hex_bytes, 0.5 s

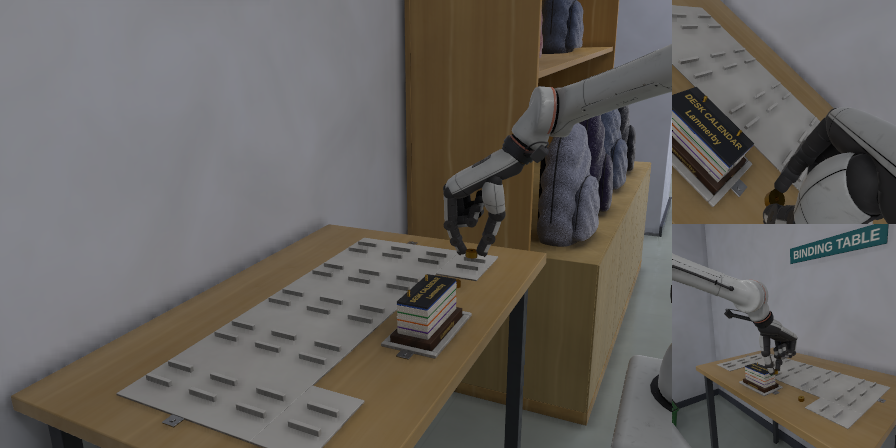R 245 420 1167, -1 100 0, -95 -1 31, 6, tips 21 46 177, 22 85 178, 9 62 98, -14 57 87, -30 57 78. Base. Camera 542, -1 30 95, 100 5 0

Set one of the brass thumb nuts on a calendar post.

BCFB2F7EF800800800FFF8008008008008008008038077B08048157B87F08197C1800800800
